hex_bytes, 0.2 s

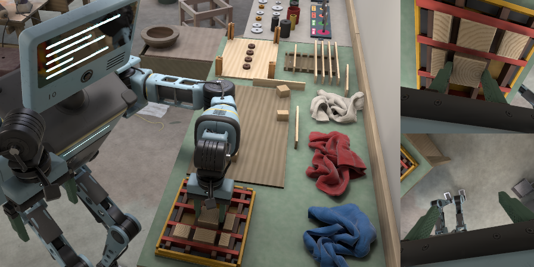R -308 658 566, 0 100 0, -60 0 -80, 110. L 21 865 744, 0 100 -1, -97 0 24, 52. Base. Camera 930, 0 62 78, 100 1 0

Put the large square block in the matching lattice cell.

8008008008008008000008038028A58008008009D2800800800
